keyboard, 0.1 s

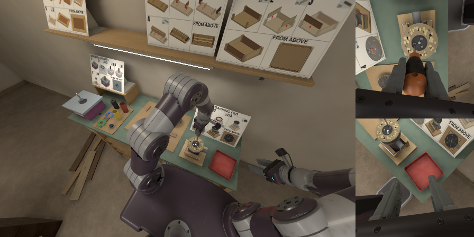R 383 601 171, -29 82 49, 87 1 50, 50. L 138 650 394, 1 100 1, -68 1 -73, 33. Base. Camera 977, 0 80 61, 100 0 0

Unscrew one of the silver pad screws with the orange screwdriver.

L> w1 q12 x33
